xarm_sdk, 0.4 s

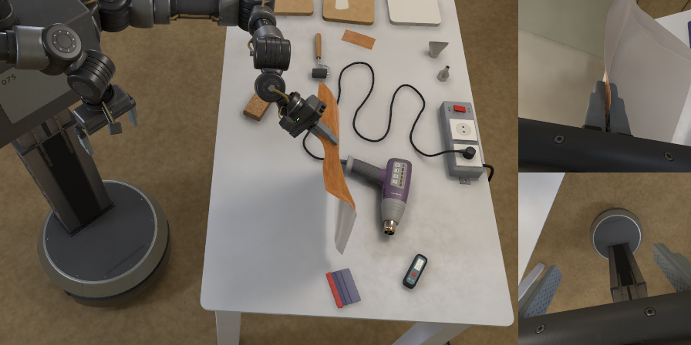R 385 38 482, 0 0 -100, 0 -100 0, 110. L 698 461 393, 85 28 -45, -33 -37 -87, 2. Camera 1094 -223 1543, -34 37 -87, 68 74 5
right.set_servo_cartesian([384.5, 37.9, 482.0, 179.9, 0.0, 0.1])
right.set_gripper_position(850)
left.set_servo_cartesian([698.2, 461.4, 393.2, -117.2, -12.9, -65.5])
left.set_gripper_position(13)

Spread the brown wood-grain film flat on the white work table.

right.set_servo_cartesian([385.3, 35.9, 482.0, 180.0, 0.0, 0.1])
left.set_servo_cartesian([699.1, 459.7, 393.8, -117.2, -12.8, -65.4])
left.set_gripper_position(0)
